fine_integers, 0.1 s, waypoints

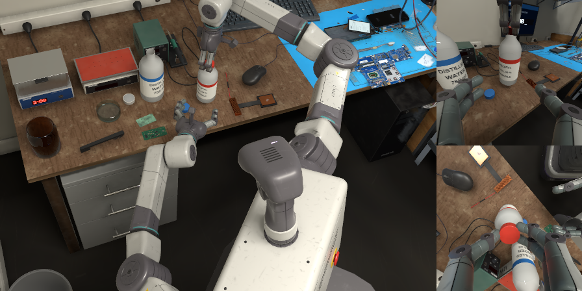R 486 -597 201, 0 -1 -100, -6 100 -1, 23, tips 0 -22 145, 12 19 146, -12 19 146. L 461 -470 121, 18 -94 -30, -98 -19 0, 87, tips 0 53 146, 12 -51 146, -12 -51 146. Camera 105 475 1401, 16 -54 -82, -92 -39 8
48635,-59702,20146,1001,-31393,96,2325,0,-2156,14491,1151,1889,14608,-1152,1869,14609,46144,-46976,12143,15922,-13098,11660,8687,0,5258,14579,1151,-5139,14647,-1152,-5140,14647

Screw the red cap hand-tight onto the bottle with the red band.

47774,-55522,20887,1089,-31446,71,874,0,794,13070,1151,-748,13445,-1152,-662,13534,46120,-46870,12229,15927,-12987,11837,8727,0,5274,14575,1151,-5175,14645,-1152,-5175,14645
